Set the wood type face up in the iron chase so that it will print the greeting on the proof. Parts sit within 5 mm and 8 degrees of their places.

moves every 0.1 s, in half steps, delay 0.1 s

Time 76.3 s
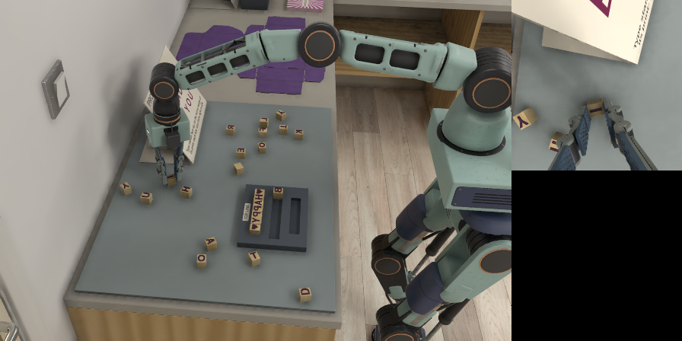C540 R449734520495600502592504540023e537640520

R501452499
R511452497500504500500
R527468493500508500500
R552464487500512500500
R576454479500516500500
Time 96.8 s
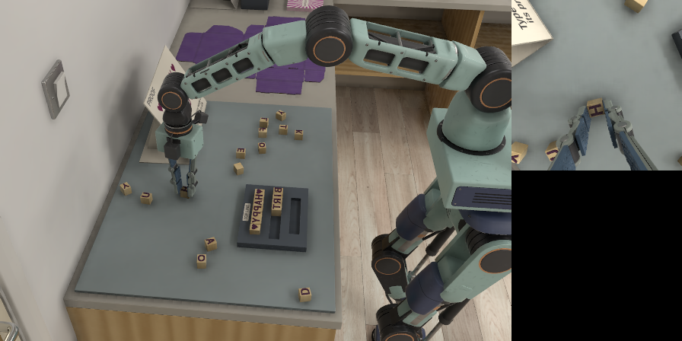C540 R459734508500600500594500466023e538627502

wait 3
R500474500
R503452500
R511454497500498500500e514460503
R524470490500496500500e517454500
R544466481500492500500
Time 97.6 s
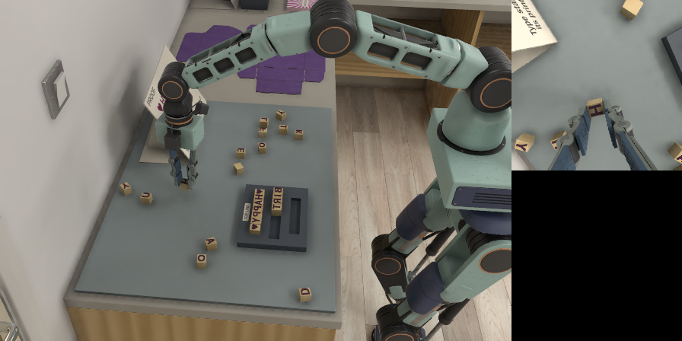C540 R461727508500600500594500467023e540621502

R568454471500490500500
R586466464500488500500
R597486461500488497500
R599500459500488497500
R597502461500488497500
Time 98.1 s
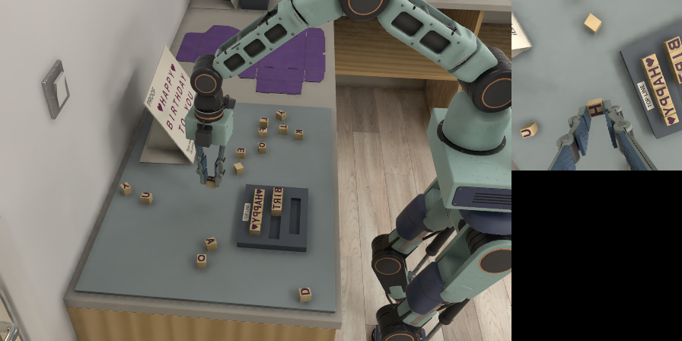C540 R480719500499600500597501476023e552598498

R599502459500488497500
R599506459500488497500
R594520461500488497500
R584530465499490499500
R561526475499492499500
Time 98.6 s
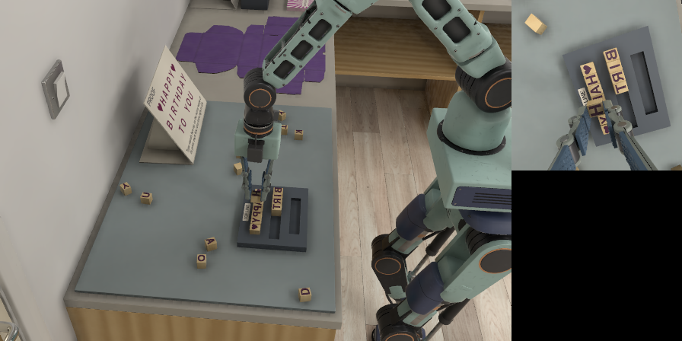C540 R507721489499600500599501488023e565585493

R537516485
R515512493
R503510497
R499506499
R500502500
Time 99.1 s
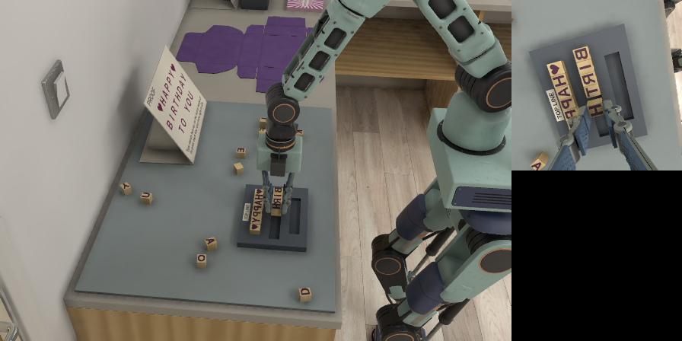C540 R517726485500600499600500491023e566584491

hold
hold
R500510503
R500520506
R500520503
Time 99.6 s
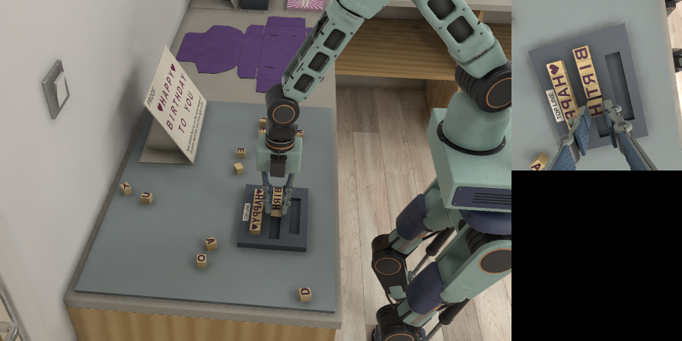C540 R517727486500600499600500491023e566585491

R500516500
R500516503
R501516504
hold
R500502503
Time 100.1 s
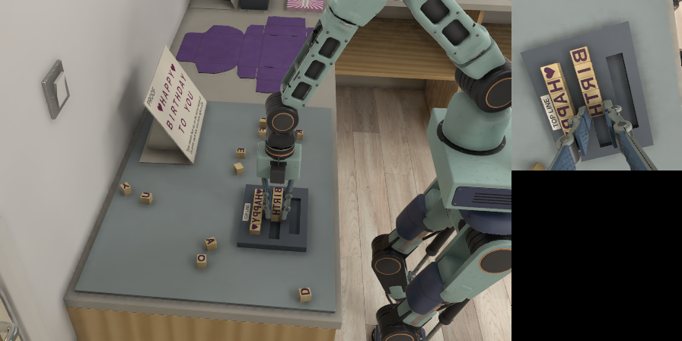C540 R517732486500600499600500491023e562588491

hold
hold
R499502501500498500510
R499502501500498500509
hold
R500500500
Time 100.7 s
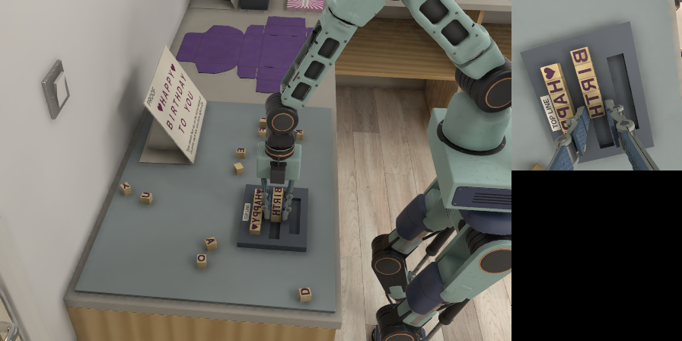C540 R517732487500600499600500492032e562588491

hold
hold
R500478500
R501460499
R503466494500488500500e520480508
R503480486500470500500e513488510
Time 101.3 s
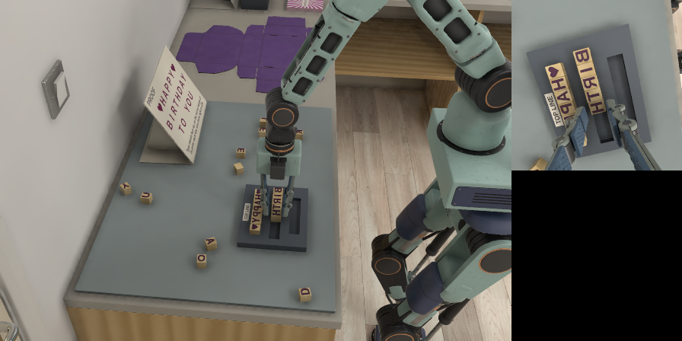C540 R517728486500600499600500492032e565585492

R507480473501442499500e514488508
R512472459503414500500e517484508
R515478448501402501500
R516490440500398500500
R518500439501396499500
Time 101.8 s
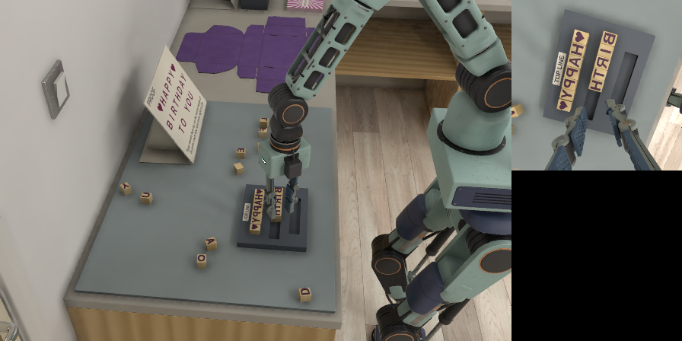C540 R519722478499600500586501552032e569581494

R518500439500396500500
R518500439499398499500
R516500440500398500500
R516502438500396500500
R518504439500396500500
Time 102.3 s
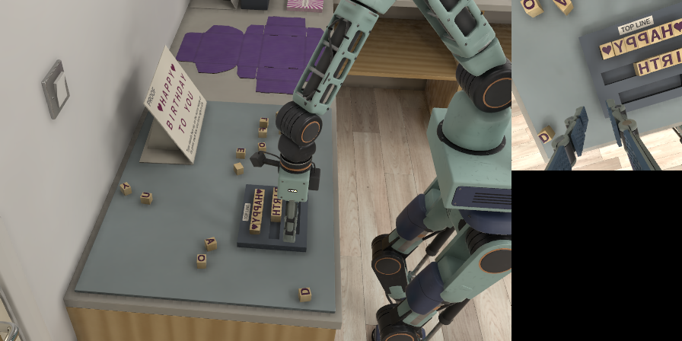C540 R524721461499600500503500600032e568582494

R516506440500398500500
R516508440500396500500e473524502
R516516443500398500500
R515522445500398500500
R515524445500402500500
